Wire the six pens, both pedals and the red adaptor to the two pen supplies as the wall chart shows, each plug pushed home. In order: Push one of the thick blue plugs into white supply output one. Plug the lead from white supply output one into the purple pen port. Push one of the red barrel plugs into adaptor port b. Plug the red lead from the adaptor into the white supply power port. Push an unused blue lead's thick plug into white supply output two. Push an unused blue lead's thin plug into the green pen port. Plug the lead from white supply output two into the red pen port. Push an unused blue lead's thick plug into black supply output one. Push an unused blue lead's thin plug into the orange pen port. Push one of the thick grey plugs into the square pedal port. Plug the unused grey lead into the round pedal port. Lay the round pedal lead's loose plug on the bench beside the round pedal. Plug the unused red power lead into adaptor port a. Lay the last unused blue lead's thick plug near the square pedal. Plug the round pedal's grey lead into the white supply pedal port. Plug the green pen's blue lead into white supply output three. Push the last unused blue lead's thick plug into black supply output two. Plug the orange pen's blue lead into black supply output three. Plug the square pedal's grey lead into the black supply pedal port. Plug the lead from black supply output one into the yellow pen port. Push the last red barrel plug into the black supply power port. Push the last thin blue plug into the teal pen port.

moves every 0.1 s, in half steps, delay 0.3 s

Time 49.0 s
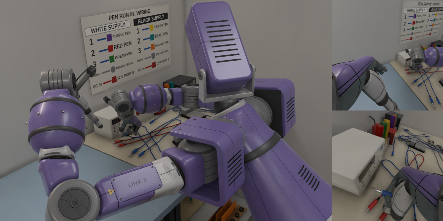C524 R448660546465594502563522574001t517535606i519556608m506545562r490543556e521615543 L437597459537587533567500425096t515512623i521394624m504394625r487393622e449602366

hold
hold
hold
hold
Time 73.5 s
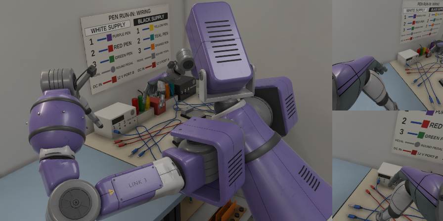C524 R475626544475593472426500567048t515503625i515590626m506544574r490540565e567615563 L438597459537587533567500425096t515512623i521394624m504394625r487393622e449602367

R436584483520522480500e397518462
R450568486513516486500
R467552490507508493500
R479540492
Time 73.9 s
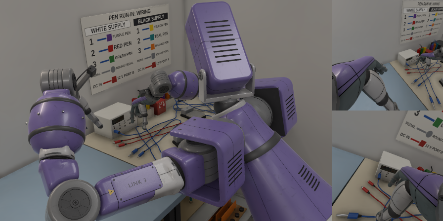C524 R460647541490599492441501580048t515503625i515590626m506544574r490540565e544619557 L437597458537587533567500425096t515512623i521394624m504394625r487393622e449602366

R488524497
hold
hold
hold
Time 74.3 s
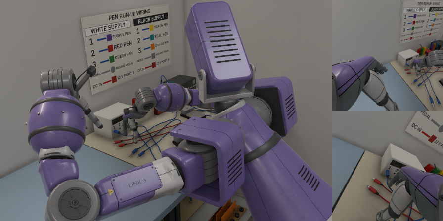C524 R454657539494600497445500583049t515503625i515591626m506544574r490540565e538622553 L437597459537587533567500425096t515512623i521394624m504394625r487393622e449602366

Ri501500499
R498500498498502498500
R489496489488506497500
R478492480477512495500
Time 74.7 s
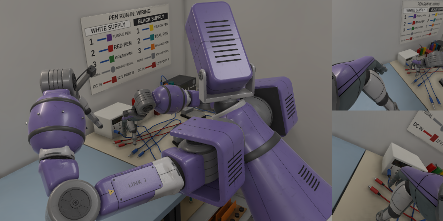C524 R454657539494600497445499583048t515503625i515590626m506544574r490540565e538622553 L437597458537587533567500425096t515512623i521394624m504394625r487393622e449602366

R473492477473514493500
R475496477473514493500i501498501
R477506478477510497500
R480516480486506498500i503494502
